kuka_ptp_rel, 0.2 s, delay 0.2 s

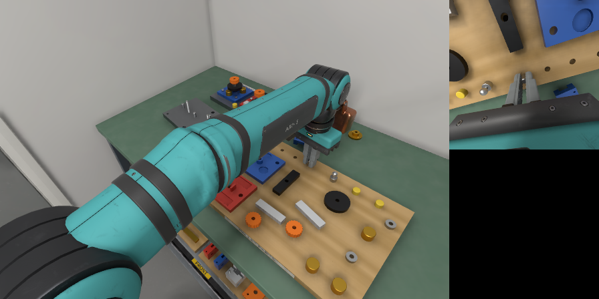R joints -13 16 84 0 79 10, 802 172 35, 0 0 -100, -5 100 0, 9. Camera 359 -127 560, 38 63 -68, 81 -58 -8

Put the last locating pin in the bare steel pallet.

PTP_REL {A1 -0.98, A2 -0.31, A3 -2.14, A4 -0.01, A5 2.44, A6 0.98}
GRIP(0.0)
